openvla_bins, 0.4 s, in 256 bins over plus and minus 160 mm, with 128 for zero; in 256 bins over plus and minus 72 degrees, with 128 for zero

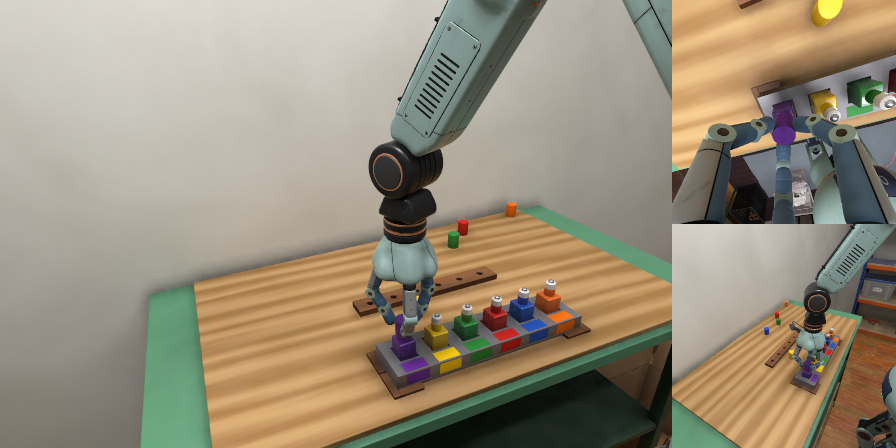R 106 150 667, 6 90 42, 89 15 -44, 24, tips 0 -20 146, 18 10 147, -18 9 146. Base. Camera 1376, -6 -91 -42

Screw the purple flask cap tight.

128 127 127 123 55 93 54 128 127 127 129 128 127 127 128 127 128 128 128
